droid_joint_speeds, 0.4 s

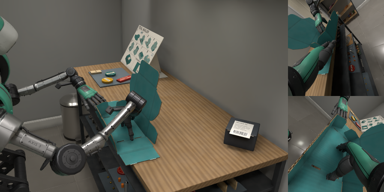R joints 61 19 -34 78 69 -85 -55, 590 -54 795, 7 1 -100, 5 100 2, 96, tips 16 -10 122, 21 106 124, 4 106 125, -13 107 121, -28 105 102. L joints 20 39 0 106 80 -77 -61, 505 240 764, 20 -14 -97, -31 93 -20, 29, tips 56 -104 74, 27 -143 97, 6 -153 103, -18 -144 98, -40 -123 84. Torso joints 162. Base. Camera 216 -1054 1452, 37 83 -42, 91 -40 1

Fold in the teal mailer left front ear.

[0.00, 0.00, 0.00, -0.01, 0.00, 0.00, 0.00, 0.10, 0.000, 0.000, 0.000, 0.000, 0.000, 0.000, -0.001, 0.002, 0.003, 0.000, 0.000, 0.000, 0.000, 0.000, 0.000, 0.52, -0.18, -0.53, -0.12, -0.44, 0.23, -0.42, 0.69, 0.000, 0.000, 0.000, 0.000, 0.000, 0.000, 0.000, 0.000, 0.000, -0.001, -0.003, -0.001, 0.000, 0.000, 0.000, 0.000, 0.000, 0.000, 0.000]
